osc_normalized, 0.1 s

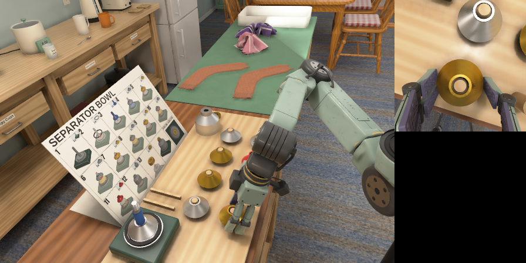R 560 113 42, 31 10 -95, 32 -95 0, 69. Base. Camera 418 532 648, 37 -70 -61, -91 -40 -9

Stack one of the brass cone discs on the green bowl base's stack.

[0.041, 0.032, 0.094, 0.000, 0.000, 0.000, -0.03, 0.000, 0.000, 0.000]
